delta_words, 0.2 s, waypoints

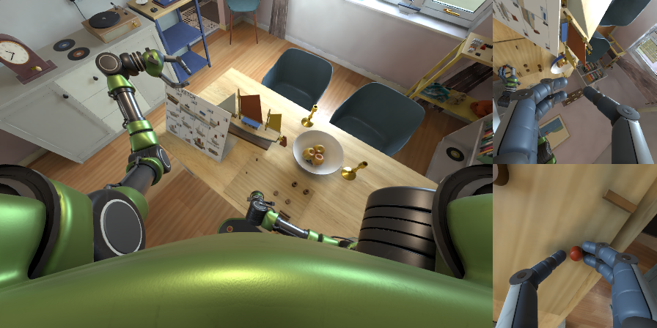R 49 892 158, 0 100 0, -11 0 -99, 24, tips 0 -22 145, 12 20 147, -12 20 146. L -241 461 585, 84 54 4, 32 -55 77, 24, tips 0 21 145, 12 -20 146, -12 -19 146. Base. Head 0 66. Camera 1689, 0 91 41, 100 0 0

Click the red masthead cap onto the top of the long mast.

R right 0 close 8t500504500i500495500m500495500 L right 0 close 1t500500500i500500500m500500500 B500500500
